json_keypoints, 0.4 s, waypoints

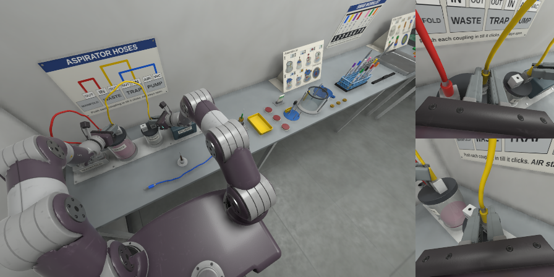R 655 -21 200, 66 65 -37, 70 -71 0, 14. L 653 163 247, 81 -46 -36, -50 -87 -2, 15. Base. Camera 1 -33 865, 51 -25 -82, -45 -89 0
{"right": {"points": [576.2, -98.9, 244.7, 643.3, -8.5, 199.9, 667.3, -32.7, 199.9]}, "left": {"points": [555.4, 218.1, 290.3, 644.3, 148.3, 246.4, 661.4, 178.4, 246.9]}, "base": [0.0, 0.0, 0.000]}

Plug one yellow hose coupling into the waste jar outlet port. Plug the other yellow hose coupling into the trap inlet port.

{"right": {"points": [575.7, -97.7, 232.2, 647.1, -12.8, 185.3, 661.2, -27.0, 185.2]}, "left": {"points": [554.9, 216.8, 277.0, 645.7, 153.3, 229.7, 655.7, 170.7, 229.9]}, "base": [0.1, 0.0, 0.000]}
